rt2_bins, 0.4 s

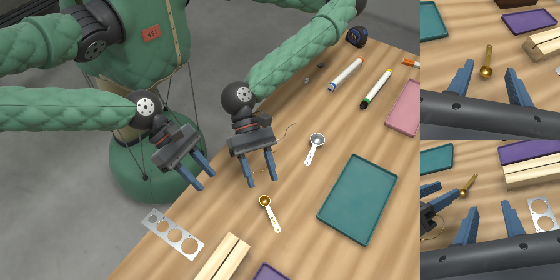R 656 -341 116, 79 9 -60, 11 -99 0, 36. L 744 -225 69, 74 -41 -53, -49 -87 0, 50. Camera 933 -642 782, -40 47 -79, 75 66 1

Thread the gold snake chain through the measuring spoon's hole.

0 128 128 128 128 128 128 171 135 124 116 128 128 128 139
